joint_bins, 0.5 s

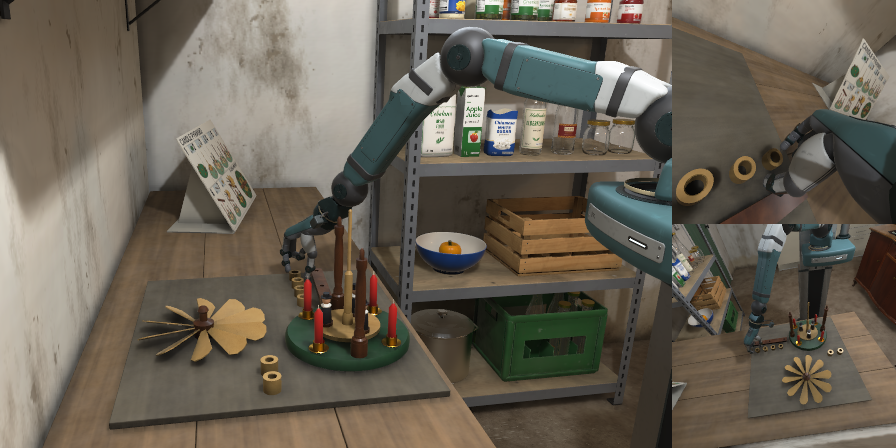R joints 38 69 75 -3 8, 618 -404 32, 8 5 -100, 72 -70 2, 27, tips 15 17 124, 15 76 125, 6 43 74. Torso joints 712. Camera 608 848 521, -6 -96 -29, -100 5 2

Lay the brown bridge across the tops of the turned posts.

139 115 163 106 128 73 128 128 128 128 128 128 128 128 128 128
